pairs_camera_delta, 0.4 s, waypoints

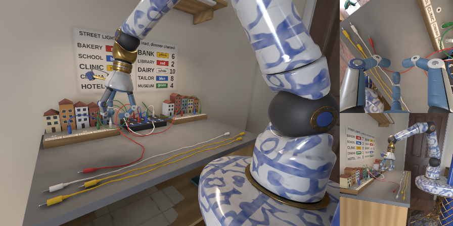R -189 11 521, -23 96 16, 37 -6 93, 29, tips 0 -22 133, 19 11 132, -20 12 133. Base. Camera 279, 4 -97 -25

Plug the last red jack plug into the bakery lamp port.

position x=-16 y=+93 z=-74 rotation rx=-11.2 ry=+25.7 rz=+5.7 grip=+1 thumb thumb_x=+0 thumb_y=+0 thumb_z=+0 index index_x=+0 index_y=+0 index_z=+0 middle middle_x=+0 middle_y=+0 middle_z=+0 | base forward=+0 left=+0 turn_left=+0.0
